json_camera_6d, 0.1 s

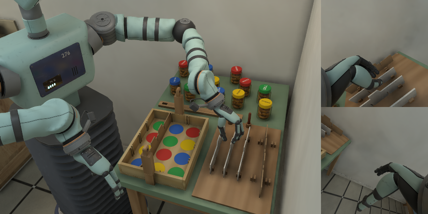R -135 190 728, 9 78 62, 75 36 -56, 81, tips 13 -10 103, 18 89 104, 3 90 105. L 220 102 931, 5 92 39, -91 -12 40, 14, tips 12 -26 104, 18 -53 106, 3 -53 105. Base. Camera 1624, -9 -78 -62
{"right": {"position": [-0.135, 0.190, 0.728], "rotation": [0.659, -0.514, 0.549, 0.747, 0.362, -0.558], "gripper": 0.081, "thumb": [0.013, -0.010, 0.103], "index": [0.018, 0.089, 0.104], "middle": [0.003, 0.090, 0.105]}, "left": {"position": [0.220, 0.102, 0.931], "rotation": [-0.418, 0.371, -0.829, -0.907, -0.118, 0.405], "gripper": 0.014, "thumb": [0.012, -0.026, 0.104], "index": [0.018, -0.053, 0.106], "middle": [0.003, -0.053, 0.105]}, "base": [0.000, 0.000, 0.000]}

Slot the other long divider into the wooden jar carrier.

{"right": {"position": [-0.135, 0.190, 0.728], "rotation": [0.659, -0.514, 0.549, 0.747, 0.363, -0.557], "gripper": 0.081, "thumb": [0.013, -0.010, 0.103], "index": [0.018, 0.089, 0.104], "middle": [0.003, 0.090, 0.105]}, "left": {"position": [0.268, 0.111, 0.916], "rotation": [-0.386, 0.383, -0.839, -0.918, -0.073, 0.389], "gripper": 0.014, "thumb": [0.012, -0.026, 0.104], "index": [0.018, -0.053, 0.106], "middle": [0.003, -0.053, 0.105]}, "base": [0.000, 0.000, 0.000]}
